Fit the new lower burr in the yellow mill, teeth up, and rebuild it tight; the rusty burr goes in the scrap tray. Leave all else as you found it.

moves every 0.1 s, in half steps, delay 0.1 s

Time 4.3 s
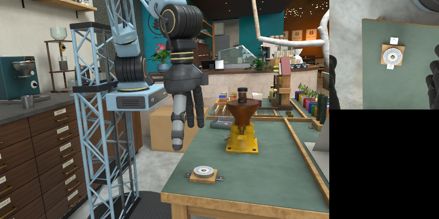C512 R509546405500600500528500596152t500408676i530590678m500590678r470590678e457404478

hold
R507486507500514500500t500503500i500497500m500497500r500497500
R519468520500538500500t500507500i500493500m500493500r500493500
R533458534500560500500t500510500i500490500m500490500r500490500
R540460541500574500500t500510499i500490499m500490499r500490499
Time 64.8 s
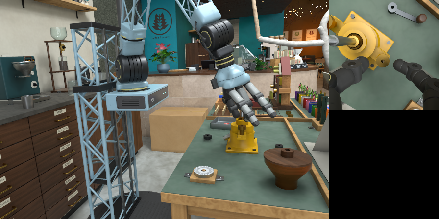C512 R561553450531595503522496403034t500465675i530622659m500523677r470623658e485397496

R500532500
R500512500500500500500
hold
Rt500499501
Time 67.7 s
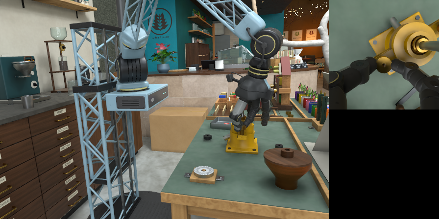C512 R562557449483595527577496563020t500477675i530595676m500520677r470595677e492418467

hold
Rt500513496m500481493
R502500502500502500500t500501500m500499500
R500500502500514500500t500499500m500501500
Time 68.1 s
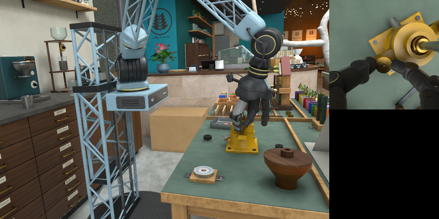C512 R562557449484595527578496563022t500475675i530595676m500520677r470595677e492418467

R500502500500530500500
R498502498500554500500t500501499m500501500e480490503
R496500499500578500500t500501499m500501500
R494498501500594498500t500499499m500504500
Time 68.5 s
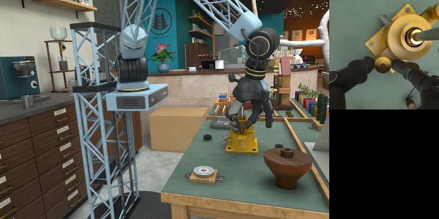C512 R562558449494595531596496529025t500473675i530595676m500522678r470595677e489416469

R496498501500600498500t500498499
R494498501500600498500m500502500
R494500499500600500500
R494498501500600500500i500508496m500501500r500509496
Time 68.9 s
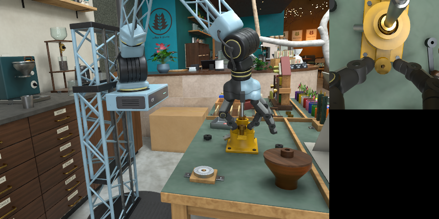C512 R562558449514595527594496465030t500472675i530595676m500525678r470595677e485410475

R497498505500598498500t500500501i500518490m500502500r500517491
R497498505500598498500t500499501i500520488r500517490
R497496505500598500500i500518488r500515490
R499496504500576500500i500513490r500513491
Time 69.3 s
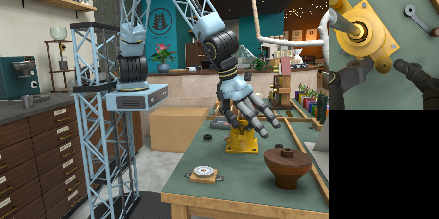C512 R561557449530595508537496407032t500472675i530615664m500527678r470612667e485401489

R501498506498538500500r500511491
Rt500498501
Rr500504497
Rt500497501r500503497
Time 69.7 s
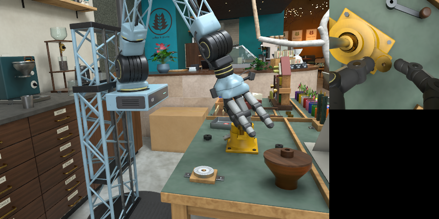C512 R561557450531595502520496402032t500472675i530623658m500527678r470620661e486399494

Rt500501501i500502499m500498501r500504496
R502504502t500505501m500494501
R502506502500496500500t500503501m500495501r500502498
Rt500504501m500494500
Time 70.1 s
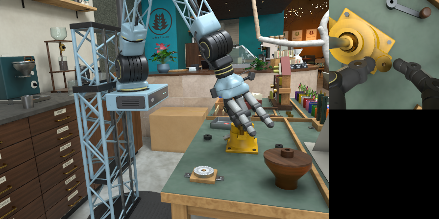C512 R561557450531595503521496402025t500475676i530624658m500523679r470624657e486399493

R502506500500496500500t500503499m500493497
Rt500513495i500498501m500478491r500495504
R502506500498494500500t500522491i500495504m500465483r500493506
R502504500498490500500t500525489i500492506m500461480r500492506
